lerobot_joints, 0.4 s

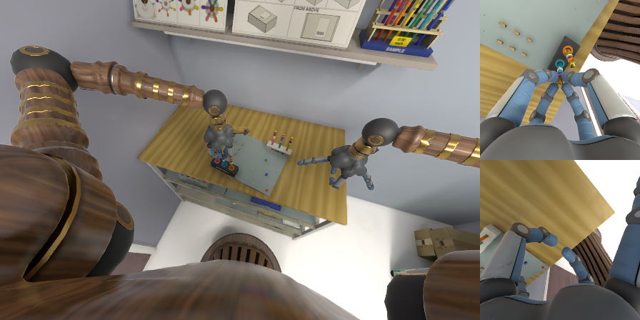R joints 71 95 -107 132 82 -73 -106, 494 -320 991, 0 0 -100, -98 22 0, 18, tips 0 -19 163, 146 0 157, 0 19 163, -146 0 158. L joints 50 96 -106 129 84 -74 136, 519 180 998, 0 1 -100, -54 -84 0, 16, tips 0 18 179, 18 0 179, 0 -18 178, -18 0 178. Torso joints 390. Base. Camera 105 13 1621, 53 11 -84, 19 -98 0
{"right_j1.pos": 70.6, "right_j2.pos": 95.3, "right_j3.pos": -107.2, "right_j4.pos": 132.0, "right_j5.pos": 82.3, "right_j6.pos": -73.4, "right_j7.pos": -105.9, "right_grip.pos": 9, "right_thumb_x.pos": 0.0, "right_thumb_y.pos": -19.1, "right_thumb_z.pos": 163.3, "right_index_x.pos": 145.9, "right_index_y.pos": -0.2, "right_index_z.pos": 157.3, "right_middle_x.pos": -0.3, "right_middle_y.pos": 18.9, "right_middle_z.pos": 162.6, "right_ring_x.pos": -145.8, "right_ring_y.pos": -0.2, "right_ring_z.pos": 157.5, "left_j1.pos": 50.1, "left_j2.pos": 96.3, "left_j3.pos": -106.3, "left_j4.pos": 128.8, "left_j5.pos": 84.5, "left_j6.pos": -73.7, "left_j7.pos": 136.2, "left_grip.pos": 8, "left_thumb_x.pos": 0.0, "left_thumb_y.pos": 18.1, "left_thumb_z.pos": 178.7, "left_index_x.pos": 18.0, "left_index_y.pos": -0.2, "left_index_z.pos": 178.7, "left_middle_x.pos": 0.4, "left_middle_y.pos": -17.6, "left_middle_z.pos": 178.3, "left_ring_x.pos": -17.7, "left_ring_y.pos": 0.3, "left_ring_z.pos": 178.5, "t1.pos": 389.9, "forward.pos": 0.0, "left.pos": 0.0, "turn_left.pos": 0.0}

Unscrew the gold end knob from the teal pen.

{"right_j1.pos": 70.6, "right_j2.pos": 95.3, "right_j3.pos": -107.1, "right_j4.pos": 132.0, "right_j5.pos": 82.4, "right_j6.pos": -73.5, "right_j7.pos": -105.9, "right_grip.pos": 9, "right_thumb_x.pos": 0.0, "right_thumb_y.pos": -19.2, "right_thumb_z.pos": 163.3, "right_index_x.pos": 146.0, "right_index_y.pos": -0.3, "right_index_z.pos": 157.3, "right_middle_x.pos": -0.3, "right_middle_y.pos": 19.0, "right_middle_z.pos": 162.6, "right_ring_x.pos": -145.2, "right_ring_y.pos": -0.2, "right_ring_z.pos": 158.2, "left_j1.pos": 49.5, "left_j2.pos": 97.9, "left_j3.pos": -107.3, "left_j4.pos": 129.0, "left_j5.pos": 84.9, "left_j6.pos": -72.0, "left_j7.pos": 91.8, "left_grip.pos": 9, "left_thumb_x.pos": 0.0, "left_thumb_y.pos": 18.5, "left_thumb_z.pos": 179.2, "left_index_x.pos": 18.1, "left_index_y.pos": -0.2, "left_index_z.pos": 179.2, "left_middle_x.pos": 0.4, "left_middle_y.pos": -18.1, "left_middle_z.pos": 178.8, "left_ring_x.pos": -17.8, "left_ring_y.pos": 0.3, "left_ring_z.pos": 178.4, "t1.pos": 388.6, "forward.pos": 0.0, "left.pos": 0.1, "turn_left.pos": 0.0}
